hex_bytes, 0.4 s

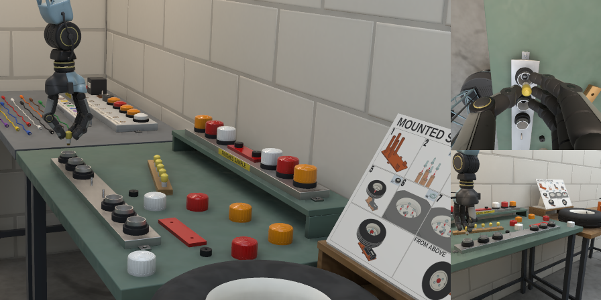R -436 484 2114, 5 100 2, 90 -5 43, 16, tips 0 -19 176, 30 15 178, 0 20 178, -30 16 177. Camera 1448, 1 24 97, 100 -5 0

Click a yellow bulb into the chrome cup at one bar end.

8037FD81B800800800FEF8007F47F88007EC7F880080E7FF8007EE7FB
